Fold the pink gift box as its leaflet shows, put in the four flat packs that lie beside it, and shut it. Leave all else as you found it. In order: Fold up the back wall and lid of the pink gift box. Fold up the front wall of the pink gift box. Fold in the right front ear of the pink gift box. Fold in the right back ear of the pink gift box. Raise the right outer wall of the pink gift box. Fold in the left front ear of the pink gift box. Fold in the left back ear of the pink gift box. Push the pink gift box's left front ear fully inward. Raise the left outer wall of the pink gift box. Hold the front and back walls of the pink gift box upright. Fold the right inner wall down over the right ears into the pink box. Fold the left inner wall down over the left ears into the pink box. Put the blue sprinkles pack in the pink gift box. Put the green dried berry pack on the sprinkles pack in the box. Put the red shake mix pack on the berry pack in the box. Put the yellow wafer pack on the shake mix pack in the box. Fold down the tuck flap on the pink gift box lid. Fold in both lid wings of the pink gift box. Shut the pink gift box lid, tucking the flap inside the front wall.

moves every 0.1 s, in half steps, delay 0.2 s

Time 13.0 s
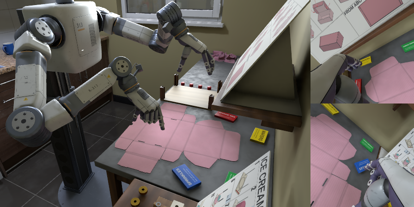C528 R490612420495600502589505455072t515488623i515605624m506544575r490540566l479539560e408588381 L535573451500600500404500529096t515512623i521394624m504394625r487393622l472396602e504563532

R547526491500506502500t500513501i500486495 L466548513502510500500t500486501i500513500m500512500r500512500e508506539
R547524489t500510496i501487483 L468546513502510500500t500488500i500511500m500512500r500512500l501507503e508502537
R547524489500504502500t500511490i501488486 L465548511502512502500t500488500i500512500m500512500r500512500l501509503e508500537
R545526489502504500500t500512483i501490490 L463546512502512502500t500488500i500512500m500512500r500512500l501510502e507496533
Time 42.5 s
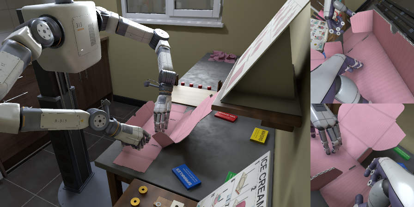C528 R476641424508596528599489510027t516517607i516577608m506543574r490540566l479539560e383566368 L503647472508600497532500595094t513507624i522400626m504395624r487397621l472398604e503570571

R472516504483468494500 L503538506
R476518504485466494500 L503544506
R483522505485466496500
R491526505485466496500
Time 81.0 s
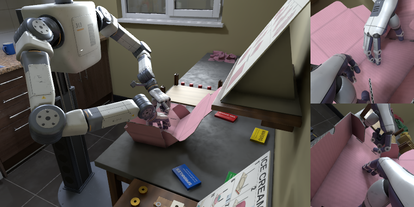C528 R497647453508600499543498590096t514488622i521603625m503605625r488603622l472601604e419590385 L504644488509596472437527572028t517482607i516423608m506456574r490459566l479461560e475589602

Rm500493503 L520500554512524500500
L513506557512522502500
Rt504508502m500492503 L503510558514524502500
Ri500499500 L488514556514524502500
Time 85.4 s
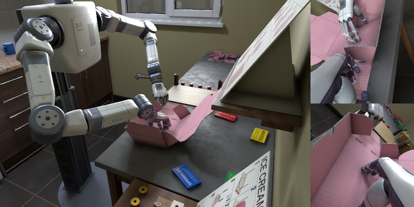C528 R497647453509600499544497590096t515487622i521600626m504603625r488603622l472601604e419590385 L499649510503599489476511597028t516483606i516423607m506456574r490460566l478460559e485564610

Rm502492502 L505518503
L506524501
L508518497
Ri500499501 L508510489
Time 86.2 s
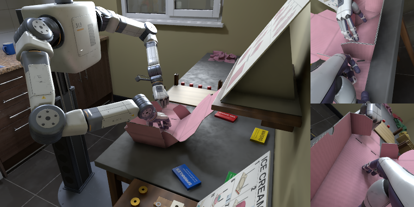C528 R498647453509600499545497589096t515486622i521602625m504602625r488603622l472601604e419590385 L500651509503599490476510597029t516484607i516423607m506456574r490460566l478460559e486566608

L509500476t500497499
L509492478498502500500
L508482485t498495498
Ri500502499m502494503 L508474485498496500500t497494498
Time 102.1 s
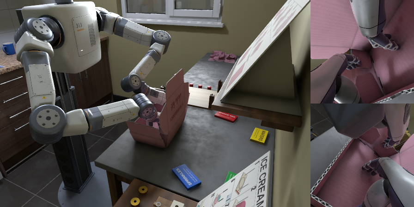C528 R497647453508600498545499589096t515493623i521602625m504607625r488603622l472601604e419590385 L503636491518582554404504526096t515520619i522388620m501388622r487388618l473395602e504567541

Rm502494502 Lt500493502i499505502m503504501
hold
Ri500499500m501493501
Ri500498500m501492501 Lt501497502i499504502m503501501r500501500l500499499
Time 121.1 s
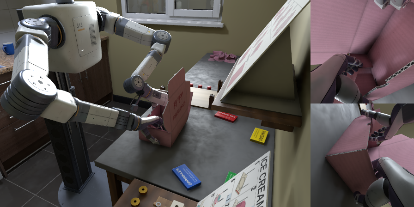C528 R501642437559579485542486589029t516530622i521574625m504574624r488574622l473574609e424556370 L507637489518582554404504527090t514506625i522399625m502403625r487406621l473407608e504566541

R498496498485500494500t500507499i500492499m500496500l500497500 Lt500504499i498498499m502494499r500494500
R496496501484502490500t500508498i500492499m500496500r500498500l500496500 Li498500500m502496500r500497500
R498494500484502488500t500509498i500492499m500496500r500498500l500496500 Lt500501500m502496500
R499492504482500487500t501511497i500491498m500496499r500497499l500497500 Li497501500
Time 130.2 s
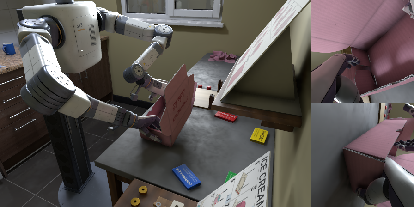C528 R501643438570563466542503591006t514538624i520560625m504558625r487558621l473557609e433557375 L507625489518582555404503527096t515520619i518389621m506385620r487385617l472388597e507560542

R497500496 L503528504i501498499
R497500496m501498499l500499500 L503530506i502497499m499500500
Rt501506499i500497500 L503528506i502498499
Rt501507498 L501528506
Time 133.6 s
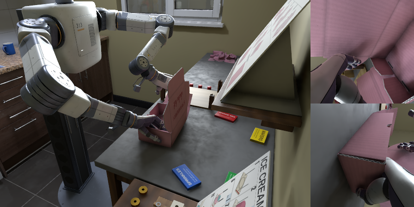C528 R501643437569563465542504591005t514537624i521558625m504558625r487558621l473558609e432557375 L518618493525583549411500545096t515515622i521392623m504391624r487389620l472395602e510545555

L570498524494540503500t500490503i499506502m500502501e491478590
L546502548495540505500t500500501i500497499m500500501e483478604
L534506568495540505500e473480615
L532506576495540505500i500494498e463478619
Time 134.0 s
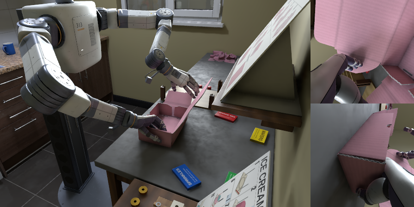C528 R501643437569563465542504591005t513537624i520557625m504557625r487558621l473558609e433557375 L534617496536585539427500568095t515507624i521399626m504395625r487393622l472395602e509541573

L529506574499540506500
L526504567503538506500i500499500
L519502560505538505500
L513502559509538507500i500501501
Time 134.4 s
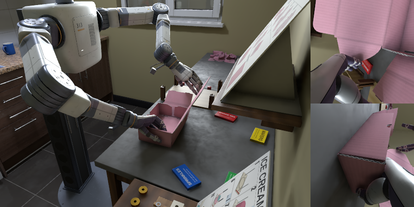C528 R501643437569563465542504591005t513537624i520557625m504557625r487558621l473558609e433557375 L540617509541587527446499584096t515511623i521393624m504394626r487393622l472395602e503537590

L509502557511538506500e462484558
L504502556511538506500e462494554
L500504555511538506500e466496544
L502506550513540504500e474486530
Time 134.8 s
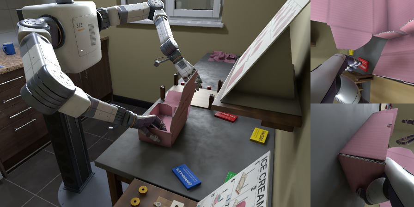C528 R501643437569563465542504591005t513537624i520557625m504557625r487558621l473558609e433557375 L543618522545587520473492596096t515512623i521395624m504394626r487393622l472395602e494533606

L502508542513540504500e481490521
L503510536513540504500e483500521
Rt505510497i500497499 L506516527511538506500e492516511
L507526519511538506500e499528504
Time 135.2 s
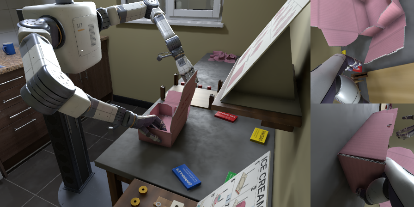C528 R501643437569563465542504591005t513537624i520557625m504557625r487558621l473558609e433557375 L543618532547587515500483599096t515512623i521396625m504394626r487393622l472395602e489531611

L508538511511540506500
L507542507511538504500
L506530501509526503500
L504514499
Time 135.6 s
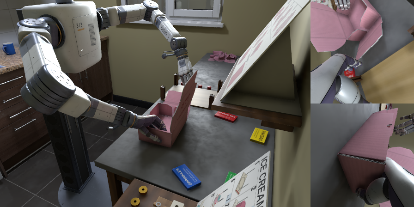C528 R501643437569563465542504591005t514537624i521557625m504557625r487558621l473558609e433557375 L544624535546588509527477593096t515512623i521396625m504394626r487393622l472395602e490537611

hold
hold
hold
L494498477492502501500t500498501i500502501m500501500r500503500l500502501
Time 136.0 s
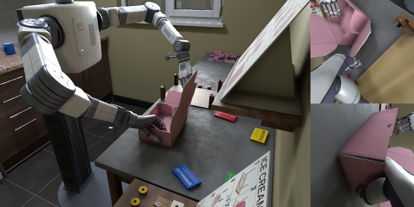C528 R501643437569563465542504591005t514537624i521557625m504557625r487558621l473558609e433557375 L544627536546588507534474590096t515512623i521396625m504394626r487393622l472395602e491537610

L487494455484502502500t500491502i500505501m500503500r500505500l500504502
L479492440478502503500t500497501i500503501m500502499l500502501
L474492435477502506500t500493502i500503501m500498499r500505500l500503502
L471492431475502506500t500485502i500509501m500497499
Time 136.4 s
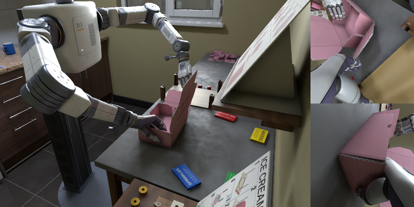C528 R501643437569563465542504590006t514536624i521557625m504557625r487558621l473558609e433556375 L543625531546589501535481592090t515507624i521400626m504405627r487397622l472398604e491538610

Ri500499500 L467496430475502506500t501479502i500513501m501495499r501503499l501505503e505518493
Rt504513497 L472502433474502504500t501475500i500514501m501499500e503526493
Rt504512497 L479494442470500503500t501483499i500508500m501504500r500505500l500504502e496534501
L478498451468500503500t501480496i500511499m500507499r500503500e492546501
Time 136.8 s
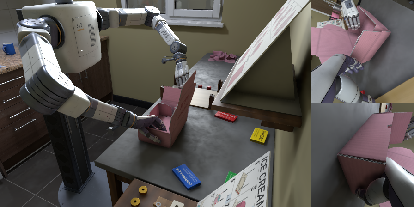C528 R501643437569563465542504591005t514536624i521557625m504556625r487558621l473558609e432556374 L536622515543588481536503593061t516486627i521413627m504408626r488403621l472403606e491544609

Ri500498499 L478502451468500503500t499513498i500499498m500506499r500510500l500508503e488552504
L478508449470498503500t499522499i500492498m500499500r500504500l501503501e484568500
L477514445470498503500t499513500i500499499m500506500r500510500l501508502e481578497
L478520447470496501500t500507500i500497500m500499501r500501500l500501500
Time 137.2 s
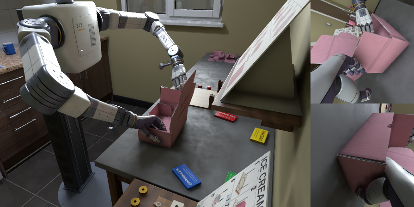C528 R501643437569563465542504591005t514536625i521557625m504557625r487558621l473558609e432557374 L531622504541583462536523590056t515486625i521416626m504414625r488411621l472409609e489554610

L481524452472496500500t500501500i500501500m500501500r500502500l500502500
L482526458478496501500t500501500
L482526460484498500500t500501500i501500500r500502500l500502500
L484524460491498497500t500496500i501501500m500502500
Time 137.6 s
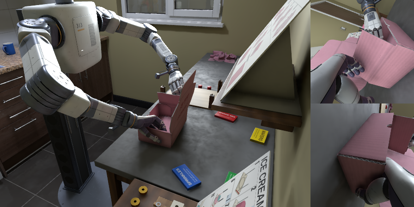C528 R501643437569563465542504591005t514536625i521557625m504557625r487558621l473558609e432557374 L527625494542575448533541585060t515492625i520418625m504415625r488414622l473412609e484571608

L484522460499500496500t500490499i501502500m500504500r500502500l500502500
L487520466505500495500t501485499i500504500m500505500
L490522471510500497500t500501500i501496501m500501500r500501500l500501500
L493524481512500496500i501493500m500499500
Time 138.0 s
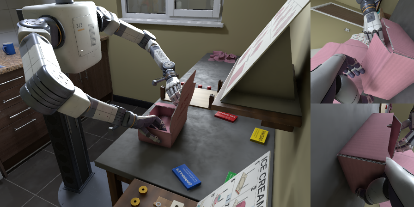C528 R501643437569563465542504591005t514536625i521557625m504557625r487558621l473558609e432557374 L523629487544572447533542584047t515483624i520423625m504419625r488416622l473415609e484577604

L496524486514500496500i501493500r500501500l500501500
L499528492512500496500
L502528498508500497500t500499500r500503500l500502500
L502530502506500497500t500494499i500504500m500502500r500506500l500505500
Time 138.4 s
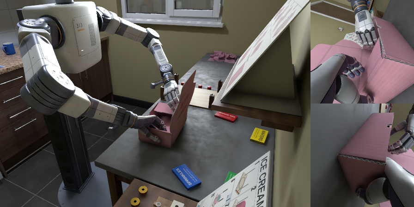C528 R501643437569563465542504591005t514536625i521557625m504557625r487558621l473558609e432557374 L522633484546575452534535587056t515488625i521416625m504418625r488417622l473416609e488573600

L503528504506500497500t501492499i500505500
L505524503508500499500t500493499i500505500l500504500
L505520505510500499500t501494500i500505500m500503500r500503500l500503500
L505518505512500496500i501505500
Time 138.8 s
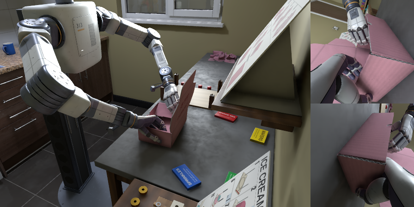C528 R501643437569563465542504591005t514536625i521557625m504557625r487558621l473558609e432557374 L522638485547576455535531589049t515483624i520418625m504420625r488423622l473420609e490573598

L505516505514500496500t501496500i501505500m500503500r500503500l500503500
L505514503516502496500t500496500i501505500m500503500r500503500l500503500
L507512507517500493500t500496500i500505500m500503500r500504500l500503500
L507510509517500493500t500496500i500505500m500503500l500503500
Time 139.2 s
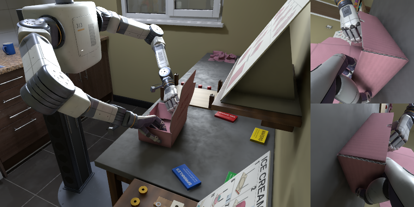C528 R501643437569563465542504591005t514537625i521557625m504557625r487558621l473558609e432557374 L523641486549578462536522591039t515477624i521422625m504423625r488426622l473425609e497565594

L507506509517500493500t500495499i500506499m500504499r500503500l500503500
L505504505513500494500t500494498i500507499m500504499r500503500l500503500
L505502505511498492500t500493498i500507499m500504499r500503500l500503500
L503498504506498489500t500494499i500507500m500504500
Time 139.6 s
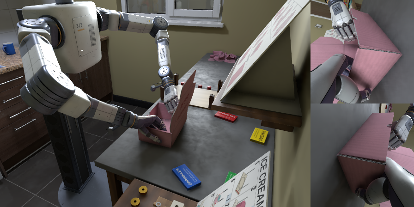C528 R501643437569563465542504591005t514537624i521557625m504557625r487558621l473558609e432557374 L524643488553579470537511592030t516471623i521426625m504428625r488430622l472428609e503553587

L503496504506500485500t500495499i500507499r500502500l500502500
L503494504503500481500t501495499i500508499m500504500r500502500l500502500
L500494502503498477500t501494499i500510498m500505499r500503500l500503500
L500494500503498477500t500493498
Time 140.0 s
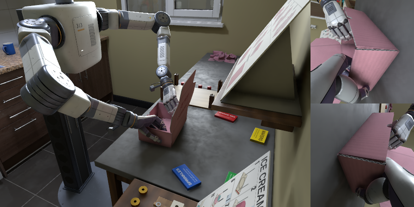C528 R501643437569563465542504591005t514537624i521558625m504557625r487558621l473558609e432557375 L524642489561575473537503593021t516465622i521428625m504430625r488433622l472431609e506548582

L500494498503500477500t500492498i499511498m500505499r500502500l500502500e504498487
L499494494503500479500t500490497i499512498m500505499r500502500l500502500
L497496494503500481500t500489497i499513498m500505499e501508494
L499498494t501487495i500513497m500505498r500502500l500502500
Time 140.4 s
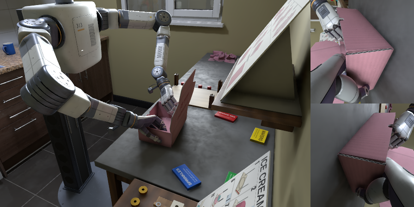C528 R501643437569563465542504591005t514537624i521558625m504557625r487558621l473558609e432557374 L524640488571566475537497593019t516465622i521429625m504432625r488435622l472433609e507547580

Lt501484494i500514497m500505499l500502500
Lt501482493r500502500
Lt501480493i499514497
Lt501479492i499515496m500505499l500501500
Lt501477491i499516496m500506498r500501500
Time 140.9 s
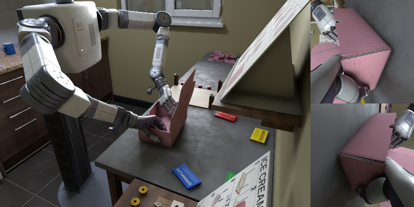C528 R501643437569563465542504591005t514537624i521558625m504557625r487558621l473558609e432557374 L523640488575562475536494593018t516466623i521431626m504435625r488439622l472437609e507548579

Lt501476490i499517495l500502500
Lt502475489i499518495m501507498r500501500
Lt502474489
Lt502472488i499518495
hold
Lt502471486i499519494m500507497
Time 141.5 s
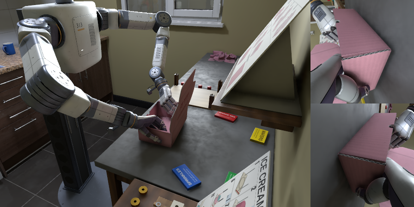C528 R501643437569563465542504591005t514537624i521558625m504557625r487558621l473558609e432557374 L523640488575562475536494593017t516466623i521432626m504436625r488439622l472438609e507548579

Lt502470486
Lt503469485i500520494m500508497
Lt503469484i500520493r500505498
Lt503468483
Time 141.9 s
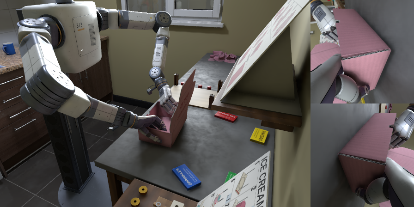C528 R501643437569563465542504591005t514537624i521558625m504557625r487558621l473558609e432556374 L523640488575562475536494593016t516465623i521433626m504436625r488439622l472438609e507548579

hold
Rt504511496i500498500 Lt503468483i499518494
Lt503468483i499515495m500506498
L497500494500502500500
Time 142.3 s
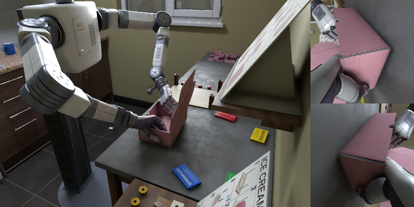C528 R501643437569563465542504591005t514537624i521558625m504557625r487558621l473558609e432556374 L524640488575562476536493593009t516462622i521438624m504439624r488441621l472438609e507548579

Lt503467482i499513495m500506498r501504499l500503500
hold
hold
L495504495
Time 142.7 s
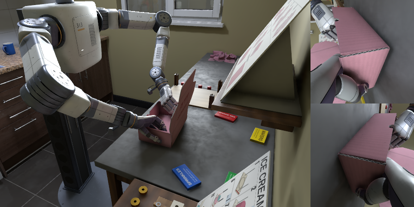C528 R501643437569563465542504591005t514537624i521558625m504557625r487558621l473558609e432556374 L524640488575562476536493593004t516460622i521442624m504441624r488441621l472440609e507547579

L495510495
L495514495
L495514497r500504499
L497512496
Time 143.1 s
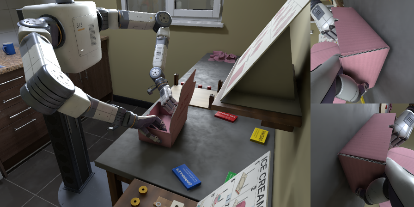C528 R501643437569563465542504591005t514537624i521558625m504557625r487558621l473558609e432556374 L524641489575562476536493593004t516460622i521442624m504441624r488442621l472441609e507549578

L497512494r500504499
L497516496r500505498
L497518496e495524505
L497518496
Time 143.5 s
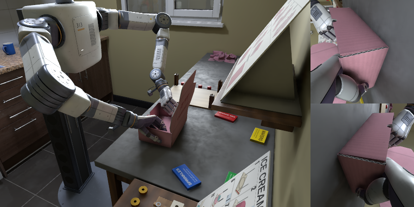C528 R501643437569563465542504590006t514537624i521558625m504557625r487558621l473558609e433556375 L524642489575562476536493593004t516460622i521442624m504441624r488442621l472441609e507550579

Lt505469483i499516493m501508496r501504499
hold
Lm501508497
hold
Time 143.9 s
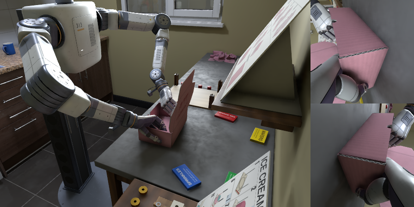C528 R501643437569563465542504590006t514537624i521558625m504557625r487558621l473558609e433557375 L524642489575562476536493593004t515460622i521442624m504442624r488442621l472441609e506551580

Lt504474487i499513495m500506498r500503499
L497520496t503478490i499511496m500505498
Lt503480492i499509497m500504498r500502499
L498522498t503482493i499508498m500503499
L500522498t503483494i500507498
L500522498t503484494i500506498m500502499r500501500
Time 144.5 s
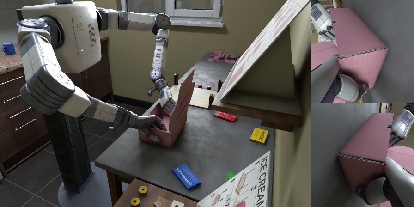C528 R501643437569563465542504590006t514537624i521558625m504557625r487558621l473558609e433557375 L524643489575562475536494593005t514462622i521443624m504442624r487442621l472441609e506551580

Lt503485494
Li500505498
Lt503485495
Lt503486495
